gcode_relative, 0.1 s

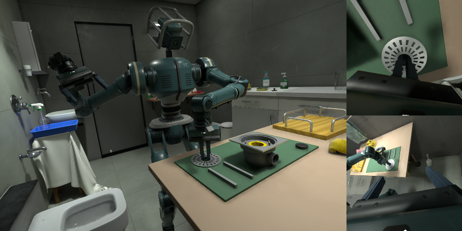R 341 -414 304, 59 51 -62, 42 -86 -30, 110. L 479 -44 20, 0 1 -100, -46 -89 -1, 10. Base. Camera 1016 -328 322, -93 30 -20, 32 94 -10

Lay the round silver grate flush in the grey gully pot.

T2 G91 G1 X0.4 Y0.9 Z8.6 A0.1 B0.1 C0.3 S17.0
